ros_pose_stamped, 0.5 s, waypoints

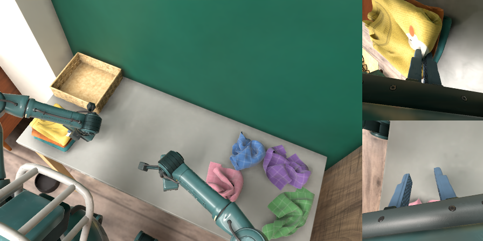R 375 -172 893, 8 8 -99, 86 50 12, 40. L 416 261 839, 1 62 -78, 0 -78 -62, 5. Base. Camera 75 -297 1911, 46 15 -88, 39 -92 5
right_pose: {position: {x: 0.3747, y: -0.1718, z: 0.8934}, orientation: {x: 0.498, y: 0.865, z: 0.058, w: 0.016}}
right_gripper: {position: 0.0403}
left_pose: {position: {x: 0.4158, y: 0.2607, z: 0.8393}, orientation: {x: -0.944, y: 0.001, z: -0.006, w: 0.329}}
left_gripper: {position: 0.0054}
base: {forward: 0.0000, left: 0.0000, turn_left: 0.000}

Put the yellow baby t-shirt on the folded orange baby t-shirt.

right_pose: {position: {x: 0.3747, y: -0.1718, z: 0.8933}, orientation: {x: 0.498, y: 0.865, z: 0.058, w: 0.016}}
left_pose: {position: {x: 0.4162, y: 0.2556, z: 0.8384}, orientation: {x: -0.946, y: 0.000, z: -0.006, w: 0.325}}
left_gripper: {position: 0.0205}
base: {forward: -0.0001, left: 0.0000, turn_left: 0.000}
